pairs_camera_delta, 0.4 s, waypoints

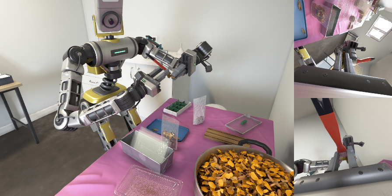R 69 -114 705, 72 -59 35, 68 50 -54, 25. L 120 -97 734, -71 63 -30, -19 -59 -79, 9. Base. Camera 520, -4 -91 -42

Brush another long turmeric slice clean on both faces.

R: position x=-3 y=+3 z=-1 rotation rx=+0.1 ry=-0.1 rz=+0.0 grip=-10 | L: position x=+0 y=+0 z=+0 grip=-1 | base forward=+0 left=+0 turn_left=+0.0
